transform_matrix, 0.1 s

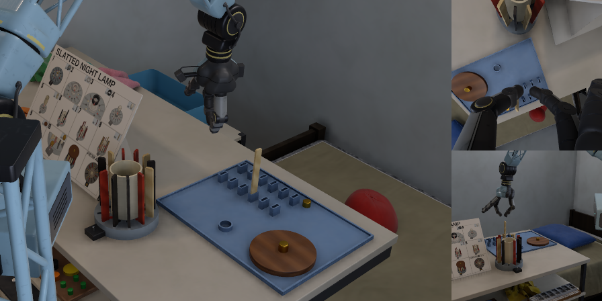R 712 -326 252, 10 4 -99, 93 35 11, 11, tips 0 -18 176, 30 122 159, 0 16 178, -30 122 159. Base. Camera -799 -397 1053, 86 2 -51, 5 -100 5
matrix: -0.349 0.931 0.104 0.712 0.937 0.346 0.042 -0.326 0.003 0.112 -0.994 0.252; gripper: 0.011; thumb: 0.000 -0.018 0.176; index: 0.030 0.122 0.159; middle: 0.000 0.016 0.178; ring: -0.030 0.122 0.159
base: 0.000 0.000 0.000

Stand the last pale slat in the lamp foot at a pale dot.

matrix: -0.572 0.814 0.098 0.723 0.820 0.568 0.070 -0.386 0.001 0.120 -0.993 0.237; gripper: 0.010; index: 0.030 0.126 0.156; ring: -0.030 0.126 0.155
